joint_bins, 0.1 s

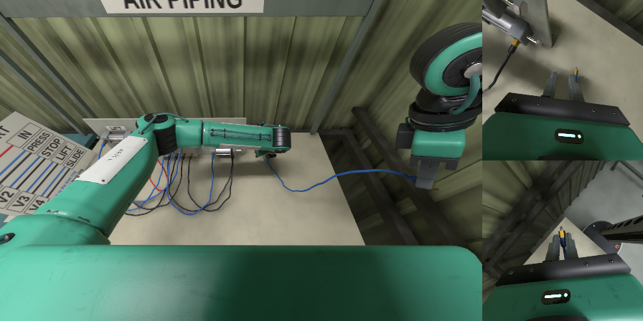R joints 149 63 -127 139 -53 114 15, 287 -353 402, -32 -39 -86, -78 62 1, 13. L joints 76 0 -99 84 49 -90 110, 601 -91 99, 46 19 -87, 37 -93 -1, 24. Torso joints 747. Base. Head 0 53. Camera 129 -2 669, 60 0 -80, 0 -100 0

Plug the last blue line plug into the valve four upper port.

128 128 128 128 128 128 128 0 125 125 128 121 127 128 132 55 128 128 128 128 128 128
